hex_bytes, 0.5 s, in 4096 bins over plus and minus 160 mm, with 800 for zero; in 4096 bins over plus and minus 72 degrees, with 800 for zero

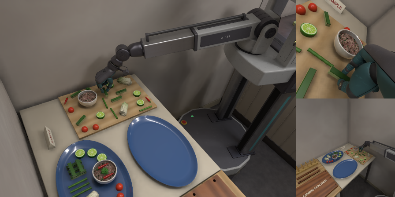R -152 830 893, 5 100 2, -91 5 -42, 0, tips 15 36 121, 16 62 122, 6 33 76, -8 29 70, -17 31 61. Base. Camera 879, 7 70 72, 100 -9 0

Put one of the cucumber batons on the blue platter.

CAA6BE6477FC823A96FFF8008008008008008008008008008028027F1800800800800800800
